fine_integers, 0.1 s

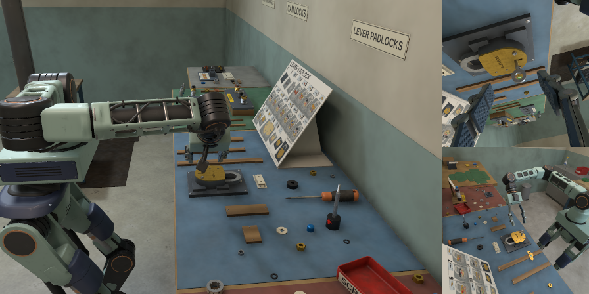R 437 -114 121, 0 70 -71, -100 0 -1, 70. Base. Camera 362 -1042 590, 11 90 -43, 99 -12 1
43682,-11353,12076,-17662,17608,7185,6970,0,0,0

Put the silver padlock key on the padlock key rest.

43688,-11366,12091,-17646,17604,7196,3967,-4,-21,0
